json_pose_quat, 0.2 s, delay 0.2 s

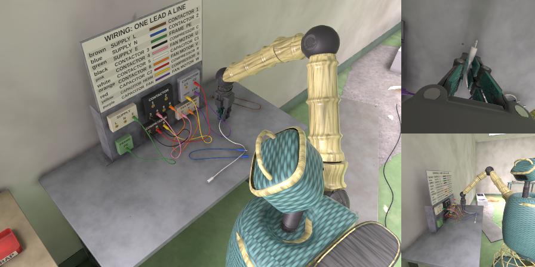R 728 -358 40, 1 -3 -100, -98 -20 0, 10. Base. Camera -189 483 1193, 55 -42 -72, -61 -79 0
{"arm": {"position": [0.728, -0.358, 0.040], "rotation": [0.008, 0.774, -0.633, 0.012], "gripper": 0.010}, "base": [0.000, 0.000, 0.000]}

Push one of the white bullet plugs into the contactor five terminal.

{"arm": {"position": [0.725, -0.354, 0.144], "rotation": [0.011, 0.780, -0.626, 0.014], "gripper": 0.001}}
